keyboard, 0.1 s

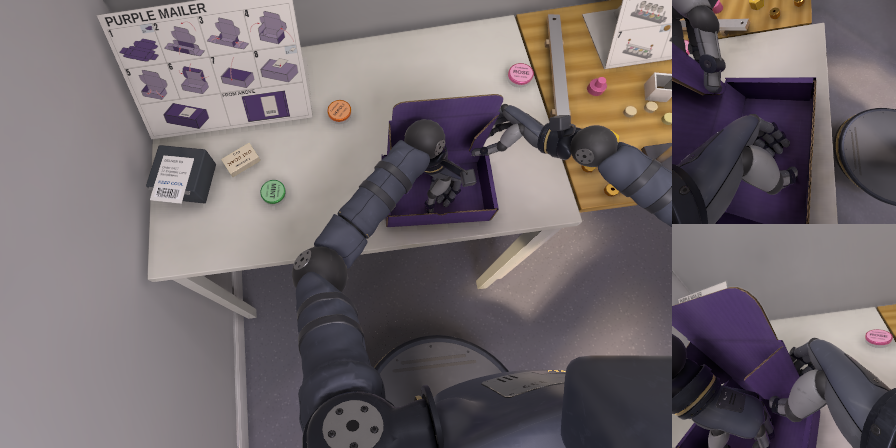R 222 823 482, -81 58 -9, -11 0 99, 33, tips 14 17 124, 21 69 126, 4 61 126, -13 60 122, -27 62 109. L 152 925 377, -20 88 -43, -75 -42 -51, 31, tips 15 -24 124, 21 -72 126, 4 -68 125, -12 -69 121, -27 -73 109. Base. Camera 1772, -8 94 34, 100 8 0

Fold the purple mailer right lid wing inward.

R> w1 e2 x16 thumb 0 12 -3 index 0 -6 -2 middle 0 -3 -2 L> z8 index 0 2 0
